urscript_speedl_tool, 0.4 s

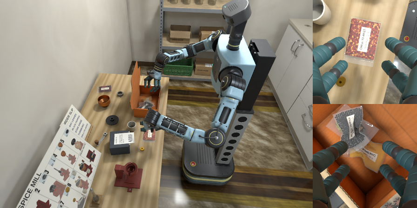R -41 934 1100, -38 85 -36, -68 1 73, 44, tips 19 -30 131, 19 30 131, -19 30 131, -19 -30 131. L -31 947 766, -6 88 46, 99 0 13, 50, tips 19 34 131, 19 -33 131, -19 -33 131, -19 33 131. Base. Camera 1862, 0 70 71, 100 0 0

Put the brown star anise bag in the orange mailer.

speedl(in_tool([-0.104, 0.071, -0.059, -0.35, -0.03, 0.58]), a=5) # right
rq_move(155) # right
set_thumb([0.000, 0.000, 0.000]) # right
set_index([0.000, 0.000, 0.000]) # right
set_middle([0.000, 0.000, 0.000]) # right
set_ring([0.000, 0.000, 0.000]) # right
speedl(in_tool([0.001, 0.000, 0.000, 0.00, 0.00, 0.00]), a=5) # left
rq_move(138) # left
set_thumb([0.000, 0.000, 0.000]) # left
set_index([0.000, 0.000, 0.000]) # left
set_middle([0.000, 0.000, 0.000]) # left
set_ring([0.000, 0.000, 0.000]) # left
set_base([0.000, 0.000, 0.000])
